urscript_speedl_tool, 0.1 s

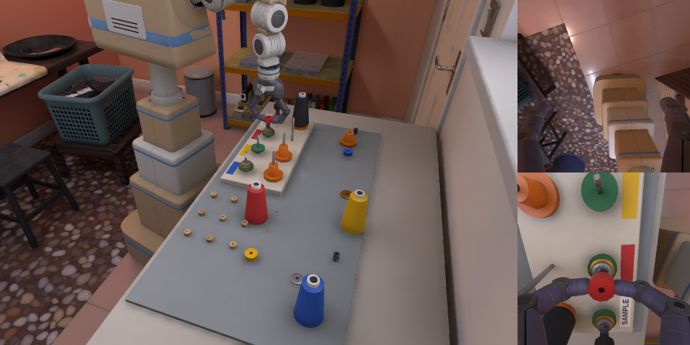R 28 542 976, 0 100 0, -91 0 40, 20, tips 0 -21 129, 0 16 130. L -222 423 1783, 0 100 0, 82 0 -57, 126, tips 0 75 146, 0 -74 147. Base. Camera 1480, 0 60 80, 100 0 0

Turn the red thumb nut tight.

speedl(in_tool([-0.004, -0.001, -0.004, 0.01, 0.01, 2.07]), a=5) # right
rq_move(245) # right
set_thumb([0.000, 0.000, 0.000]) # right
set_index([0.000, 0.000, 0.000]) # right
speedl(in_tool([0.000, 0.000, 0.000, 0.00, 0.00, 0.00]), a=5) # left
rq_move(0) # left
set_thumb([0.000, 0.000, 0.000]) # left
set_index([0.000, 0.000, 0.000]) # left
set_base([0.000, 0.000, 0.00])
